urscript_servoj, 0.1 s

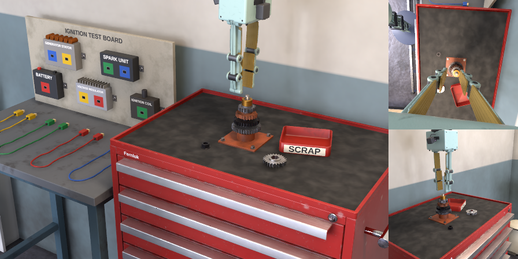R joints 30 34 88 0 58 -116, 737 -410 171, -1 1 -100, 100 -8 -1, 42. Torso joints 143. Camera -540 -1106 693, 76 50 -41, 55 -84 -1
servoj([0.5267, 0.5952, 1.5438, 0.0031, 1.0160, -2.0180])
rq_move(194)
set_torso([0.143])

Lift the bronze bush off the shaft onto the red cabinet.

servoj([0.5281, 0.6256, 1.5402, 0.0020, 0.9761, -2.0177])
